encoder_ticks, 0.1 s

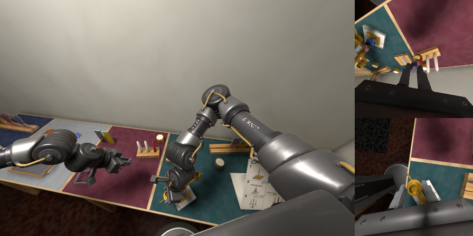R joints 86 4 -122 129 -48 -32 -64, 296 -15 994, 2 31 -95, 100 -5 0, 43. L joints 82 44 -99 126 -52 -24 105, 462 148 1070, 27 -42 -87, 84 54 0, 18. Torso joints 915. Base. Camera 131 -20 1617, 71 -18 -68, -25 -97 0
3031,2091,654,3520,1497,1680,1321,43,2982,2546,925,3485,1454,1780,3246,18,915,0,0,2048

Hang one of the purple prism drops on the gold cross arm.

3040,2092,659,3530,1494,1682,1330,43,2977,2545,923,3490,1457,1765,3228,14,915,0,0,2048
